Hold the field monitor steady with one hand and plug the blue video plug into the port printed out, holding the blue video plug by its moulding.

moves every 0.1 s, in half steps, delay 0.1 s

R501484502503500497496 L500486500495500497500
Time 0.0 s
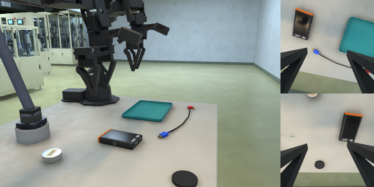C513 R475534385499600499515501599066 L498527441499600501516499599066

R498488509507496496500 L505490496498506499500
R495494520515492494491 L510498493498516499496
R491506534521486492500 L517508487498532499500
R488514543524482491493 L523516481498546499496
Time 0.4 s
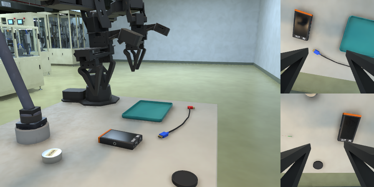C513 R476535386500600501513499599055 L498527441499600502522498598062

R486514550528480488500 L528520475498558499500
R486514552531480485491 L532522474498564499497
R487514554535480484500 L531524472498568499500
R487516556537480483491 L533526471496570499500
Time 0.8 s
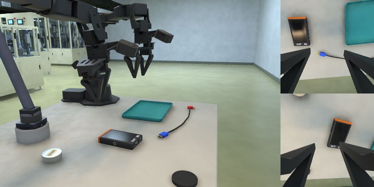C513 R474542394503599514502486599040 L502533438498600503554498584056

R485516556536480481500 L531526472496570499500
R483516557538480481490 L532526474496570499494
R481512556539482478500 L531526472498570499500
R482508551539484476489 L531526472498570499497
